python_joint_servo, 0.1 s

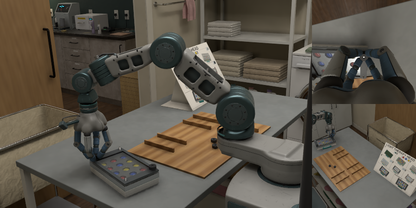R joints 3 -29 41 76 0 64 83, 647 202 70, 0 0 -100, 55 -84 0, 18, tips 0 -18 157, 18 0 157, 0 19 157, -20 0 157. Torso joints 579. Base. Camera -276 959 634, 61 -73 -32, -78 -63 -5
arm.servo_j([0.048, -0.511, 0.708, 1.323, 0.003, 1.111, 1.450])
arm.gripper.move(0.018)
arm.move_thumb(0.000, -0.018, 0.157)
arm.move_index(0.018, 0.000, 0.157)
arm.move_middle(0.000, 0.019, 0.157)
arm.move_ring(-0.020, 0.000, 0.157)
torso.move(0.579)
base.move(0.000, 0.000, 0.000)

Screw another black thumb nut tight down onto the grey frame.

arm.servo_j([0.003, -0.454, 0.696, 1.343, 0.005, 1.103, 1.969])
arm.gripper.move(0.003)
arm.move_thumb(0.000, -0.010, 0.153)
arm.move_index(0.003, 0.000, 0.149)
arm.move_middle(0.000, 0.004, 0.150)
arm.move_ring(-0.007, 0.000, 0.151)
